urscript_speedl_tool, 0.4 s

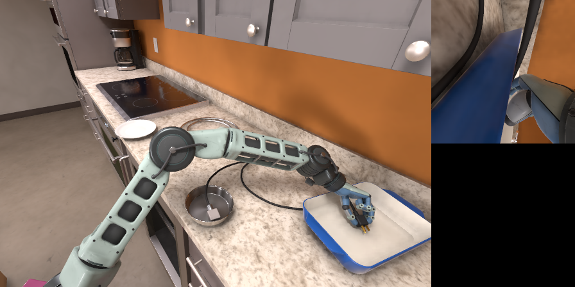R 434 516 414, 16 67 -72, 99 -7 15, 23, tips 13 22 104, 20 57 105, 6 58 105, -8 36 47, -18 35 43. Camera 550, 1 53 85, 100 -2 0

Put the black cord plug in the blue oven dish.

speedl(in_tool([0.017, -0.001, 0.016, 0.00, 0.00, 0.00]), a=5)
rq_move(230)
set_thumb([0.001, -0.008, 0.006])
set_index([0.001, 0.005, 0.001])
set_middle([-0.001, 0.005, 0.004])
set_ring([0.000, 0.000, 0.000])
set_little([0.000, 0.000, 0.000])
